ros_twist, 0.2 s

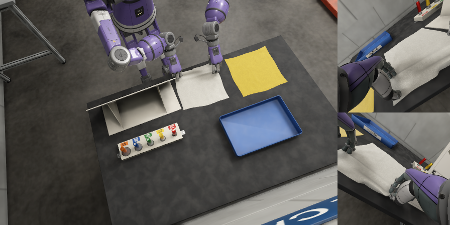R 392 35 17, 3 0 -100, 98 -19 3, 0, tips 18 46 121, 25 58 125, 5 51 122, -10 43 56. L 452 233 15, 1 0 -100, -98 19 -1, 45, tips 15 -18 124, 24 -78 125, 6 -77 125, -10 -40 66. Base. Camera 1012 -238 1092, -38 10 -92, 47 88 -10

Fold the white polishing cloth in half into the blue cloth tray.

right_twist: {linear: {x: 0.000, y: 0.000, z: 0.000}, angular: {x: 0.00, y: 0.00, z: 0.00}}
right_gripper: {position: 0.000}
right_thumb: {thumb_x: 0.000, thumb_y: 0.000, thumb_z: 0.000}
right_index: {index_x: 0.000, index_y: 0.000, index_z: 0.000}
right_middle: {middle_x: 0.000, middle_y: 0.000, middle_z: 0.000}
right_ring: {ring_x: 0.000, ring_y: 0.000, ring_z: 0.000}
left_twist: {linear: {x: 0.000, y: 0.000, z: 0.000}, angular: {x: 0.00, y: 0.00, z: 0.00}}
left_gripper: {position: 0.050}
left_thumb: {thumb_x: -0.003, thumb_y: 0.007, thumb_z: -0.001}
left_index: {index_x: 0.000, index_y: 0.000, index_z: 0.000}
left_middle: {middle_x: 0.000, middle_y: 0.000, middle_z: 0.000}
left_ring: {ring_x: 0.000, ring_y: 0.000, ring_z: 0.000}
cmd_vel: {linear: {x: 0.000, y: 0.000}, angular: {z: 0.00}}
